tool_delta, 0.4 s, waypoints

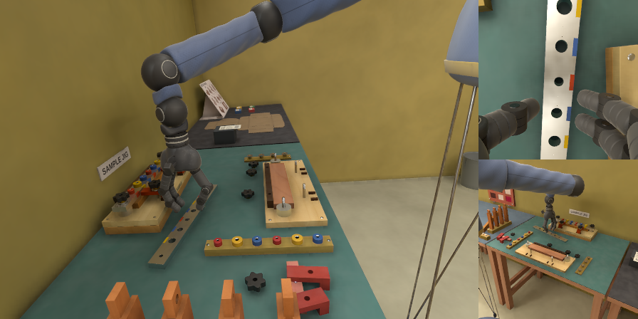R -181 376 664, 0 100 0, -97 -1 23, 42, tips 0 -33 176, 15 31 178, -15 32 178. Camera 426, -3 36 93, 100 9 0

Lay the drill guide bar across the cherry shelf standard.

R500500525500500500501t500499500i500500500m500501500
